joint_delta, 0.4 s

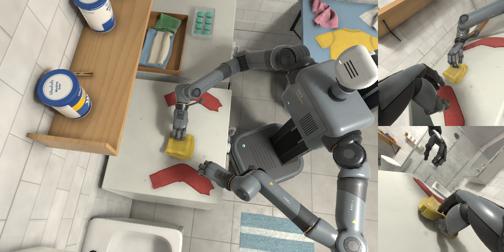R joints 16 39 -13 101 87 -56 -48, 598 -157 877, 23 40 -89, 42 78 46, 6, tips 18 40 120, 25 63 124, 6 63 124, -14 61 121. L joints 60 75 -66 128 66 -35 23, 544 68 990, 14 -17 -98, -59 78 -22, 34, tips 17 -22 123, 26 -73 125, 6 -72 124, -15 -72 121. Torso joints 637. Base. Camera 692 213 2095, -11 -31 -94, -94 34 0

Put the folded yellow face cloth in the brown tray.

R460451564466611505361494t501507498i499490497m500495499r500498500 L500500500500500500500499t500500500i500500500m500500500r500500500 B500500500
